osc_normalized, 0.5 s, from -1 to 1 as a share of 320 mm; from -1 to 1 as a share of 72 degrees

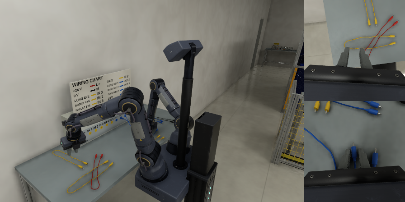R 465 -405 17, 33 -63 -71, -89 -46 0, 21. L 408 408 253, 37 -7 -93, -21 -98 0, 26. Base. Camera -421 873 890, 53 -76 -37, -81 -58 2

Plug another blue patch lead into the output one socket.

[0.003, 0.002, 0.046, 0.000, 0.001, 0.003, 1.00, 0.000, 0.000, 0.000, 0.000, 0.000, 0.000, 0.53, 0.000, 0.000, 0.000]
